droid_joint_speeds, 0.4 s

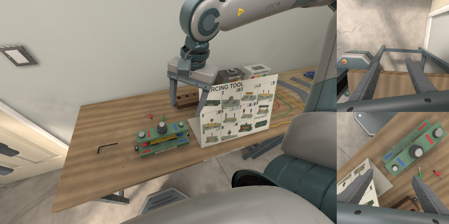R joints 133 41 -109 136 -59 76 134, 386 -168 1107, 0 0 -100, 75 66 1, 90. L joints -29 98 32 124 97 -88 -40, 421 481 991, 0 0 -100, 98 21 0, 60. Torso joints 686. Base. Head -17 48. Camera 129 -22 1409, 63 -20 -75, -30 -96 0

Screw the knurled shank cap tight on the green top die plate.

[0.04, 0.12, 0.02, 0.00, 0.05, 0.10, -0.09, 0.29, 0.00, 0.00, 0.00, 0.00, 0.00, 0.00, 0.00, 0.53, 0.000, 0.000, 0.000, 0.000, 0.00, 0.00]
